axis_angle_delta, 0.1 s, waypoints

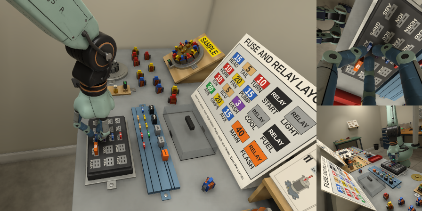R 302 226 73, -7 1 -100, 99 -9 -7, 11, tips 0 -13 147, 12 7 147, -11 7 147. Base. Camera 311 -172 520, 29 69 -66, 95 -31 9

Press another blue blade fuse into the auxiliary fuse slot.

position: 0.0 0.0 0.0; rotation: 0.60 0.80 -0.06 0.3; gripper: 0.5; thumb: 0.0 0.4 0.0; index: -0.3 -0.2 0.0; middle: 0.4 -0.2 0.0
base: 0.0 0.0 0.0
